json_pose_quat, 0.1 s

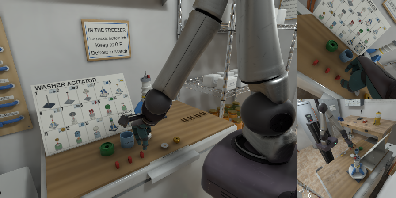R 393 155 67, -1 -7 -100, 98 -18 1, 13, tips 15 27 124, 15 67 126, 7 43 74, -10 40 66, -21 39 59. Base. Camera -32 487 432, 71 -63 -33, -67 -74 -4
{"arm": {"position": [0.393, 0.155, 0.067], "rotation": [0.026, 0.768, 0.640, -0.026], "gripper": 0.013, "thumb": [0.015, 0.027, 0.124], "index": [0.015, 0.067, 0.126], "middle": [0.007, 0.043, 0.074], "ring": [-0.010, 0.040, 0.066], "little": [-0.021, 0.039, 0.059]}, "base": [0.000, 0.000, 0.000]}

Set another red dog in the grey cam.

{"arm": {"position": [0.390, 0.158, 0.063], "rotation": [0.024, 0.768, 0.640, -0.026], "thumb": [0.015, 0.026, 0.124], "middle": [0.007, 0.043, 0.073], "little": [-0.022, 0.039, 0.059]}}
